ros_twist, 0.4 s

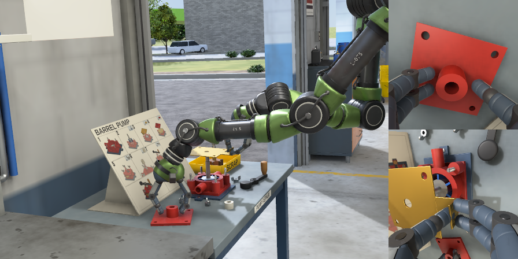R 546 -80 155, 42 -11 -90, -87 24 -43, 0, tips 0 -7 145, 12 8 145, -12 8 146. L 714 144 32, 0 0 -100, 97 24 0, 45, tips 0 32 145, 12 -31 146, -12 -31 147. Camera 406 1560 546, 16 -97 -19, -99 -15 -6

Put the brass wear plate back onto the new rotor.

right_twist: {linear: {x: -0.001, y: 0.005, z: -0.044}, angular: {x: 0.01, y: 0.05, z: 0.00}}
right_gripper: {position: 0.000}
right_thumb: {thumb_x: 0.000, thumb_y: 0.000, thumb_z: 0.000}
right_index: {index_x: 0.000, index_y: 0.000, index_z: 0.000}
right_middle: {middle_x: 0.000, middle_y: 0.000, middle_z: 0.000}
left_twist: {linear: {x: 0.000, y: 0.000, z: 0.000}, angular: {x: 0.00, y: 0.00, z: 0.00}}
left_gripper: {position: 0.046}
left_thumb: {thumb_x: 0.000, thumb_y: 0.000, thumb_z: 0.000}
left_index: {index_x: 0.000, index_y: 0.000, index_z: 0.000}
left_middle: {middle_x: 0.000, middle_y: 0.000, middle_z: 0.000}
